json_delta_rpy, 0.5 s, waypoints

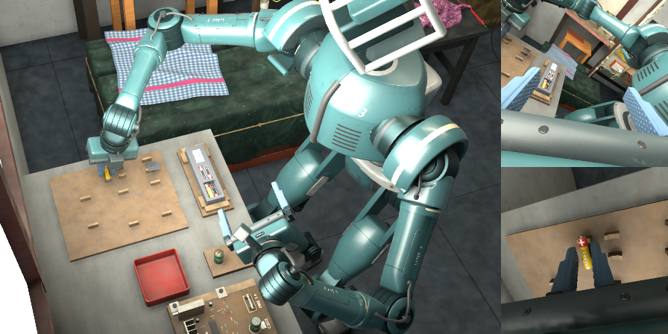R 533 -300 27, 17 -19 -97, -94 25 -21, 18. L 393 77 247, -35 -92 -20, -88 25 40, 110. Base. Camera 886 637 1358, -39 -45 -80, -81 58 7

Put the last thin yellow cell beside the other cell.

{"right": {"position": {"x": 0.0, "y": 0.1, "z": -0.3}, "grip": 0.12}, "left": {"position": {"x": 0.0, "y": 0.1, "z": 0.0}}, "base": {"forward": 0.1, "left": 0.0, "turn_left": 0.0}}
